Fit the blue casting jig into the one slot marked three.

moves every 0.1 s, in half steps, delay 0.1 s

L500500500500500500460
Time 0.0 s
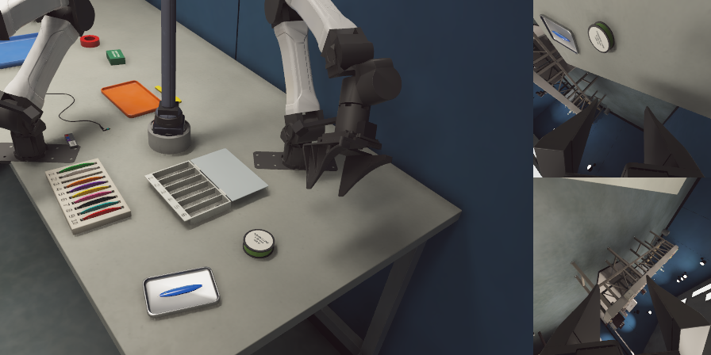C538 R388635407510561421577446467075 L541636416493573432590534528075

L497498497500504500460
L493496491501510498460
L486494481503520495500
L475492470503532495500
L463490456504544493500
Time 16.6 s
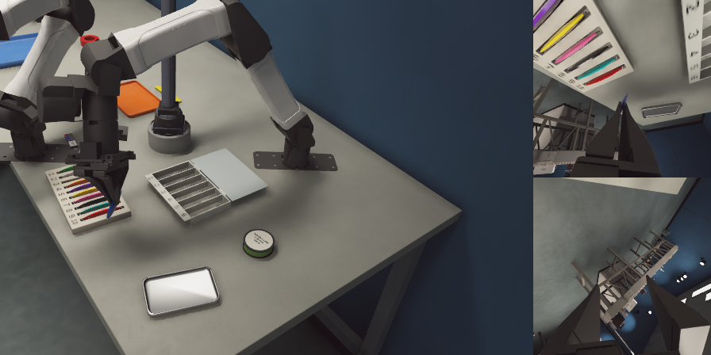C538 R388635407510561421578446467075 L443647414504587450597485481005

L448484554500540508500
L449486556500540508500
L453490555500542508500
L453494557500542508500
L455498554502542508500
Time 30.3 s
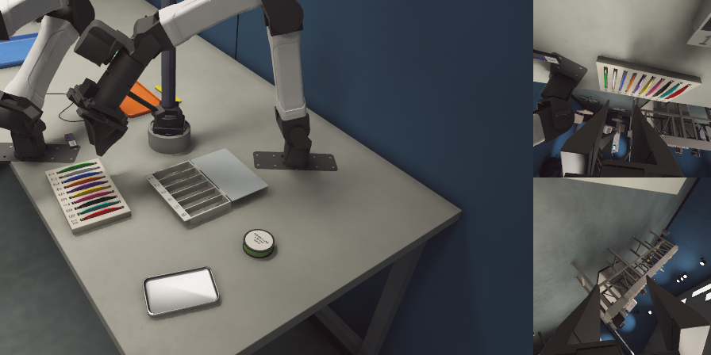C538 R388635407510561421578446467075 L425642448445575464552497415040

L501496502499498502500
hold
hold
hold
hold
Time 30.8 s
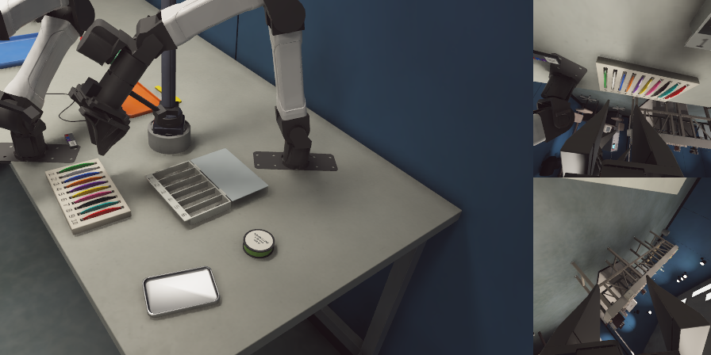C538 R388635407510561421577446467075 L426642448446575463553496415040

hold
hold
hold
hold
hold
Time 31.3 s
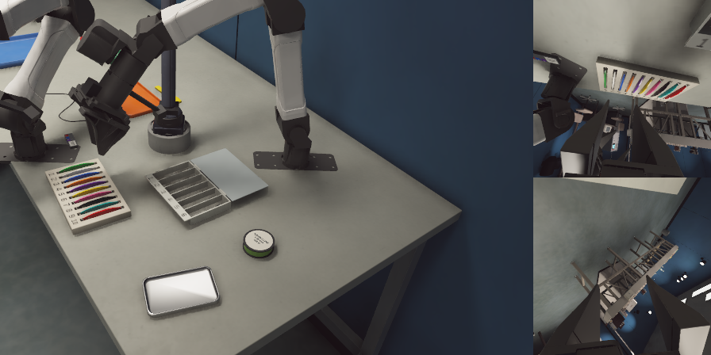C538 R388635407510561421577446467075 L426642448446575463553496415040

done
